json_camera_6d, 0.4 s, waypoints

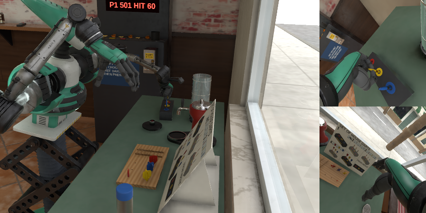R -131 -67 893, -2 93 36, 99 8 -14, 96, tips 15 -12 123, 21 106 124, 4 106 125, -13 107 122, -28 104 102. L 41 -32 1723, -12 91 39, -34 33 -88, 0, tips 17 -38 105, 19 -55 108, 6 -44 69, -10 -41 61, -21 -40 55. Base. Camera 669, 2 -93 -36
{"right": {"position": [-0.131, -0.067, 0.893], "rotation": [0.161, -0.356, 0.921, 0.987, 0.078, -0.142], "gripper": 0.096, "thumb": [0.015, -0.012, 0.123], "index": [0.021, 0.106, 0.124], "middle": [0.004, 0.106, 0.125], "ring": [-0.013, 0.107, 0.122], "little": [-0.028, 0.104, 0.102]}, "left": {"position": [0.041, -0.032, 1.723], "rotation": [0.932, 0.241, -0.272, -0.342, 0.332, -0.879], "gripper": 0.000, "thumb": [0.017, -0.038, 0.105], "index": [0.019, -0.055, 0.108], "middle": [0.006, -0.044, 0.069], "ring": [-0.010, -0.041, 0.061], "little": [-0.021, -0.040, 0.055]}, "base": [0.000, 0.000, 0.000]}

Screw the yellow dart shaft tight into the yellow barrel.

{"right": {"position": [-0.131, -0.067, 0.894], "rotation": [0.160, -0.353, 0.922, 0.987, 0.081, -0.140], "gripper": 0.096, "thumb": [0.015, -0.012, 0.123], "index": [0.021, 0.106, 0.124], "middle": [0.004, 0.106, 0.125], "ring": [-0.013, 0.107, 0.122], "little": [-0.028, 0.104, 0.102]}, "left": {"position": [0.043, -0.028, 1.727], "rotation": [0.508, 0.418, -0.753, -0.858, 0.166, -0.487], "gripper": 0.000, "thumb": [0.020, -0.054, 0.095], "index": [0.022, -0.039, 0.097], "middle": [0.006, -0.044, 0.065], "ring": [-0.010, -0.041, 0.057], "little": [-0.021, -0.041, 0.052]}, "base": [0.000, 0.000, 0.000]}
